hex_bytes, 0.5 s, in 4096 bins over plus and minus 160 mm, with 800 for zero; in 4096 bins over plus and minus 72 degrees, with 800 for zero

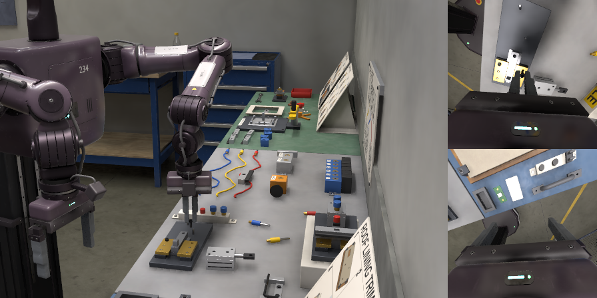R -289 483 864, 0 100 0, -43 0 -90, 110. L -89 592 1253, 0 100 0, 100 0 1, 9. Base. Camera 694, 0 31 95, 100 1 0

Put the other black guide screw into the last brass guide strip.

7FF8007FF80080080000075481F98B80A80573FFFF800800800
